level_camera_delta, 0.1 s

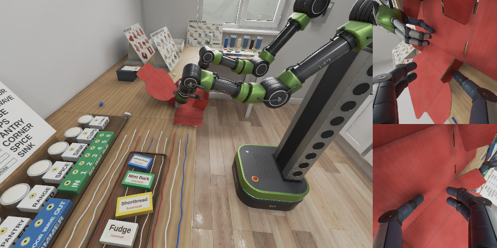R 33 468 898, -47 72 -51, -26 -67 -70, 43, tips 0 -30 145, 12 30 146, -12 30 146. L -25 414 773, -17 47 86, -21 84 -50, 70, tips 0 44 146, 12 -43 147, -12 -43 147. Base. Camera 506, 2 62 79, 100 -4 0

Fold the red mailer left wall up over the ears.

R501511500499500499525t500476501i500500500m500500500 L500501544499500500501t500500500i500500500m500500500 B500500500
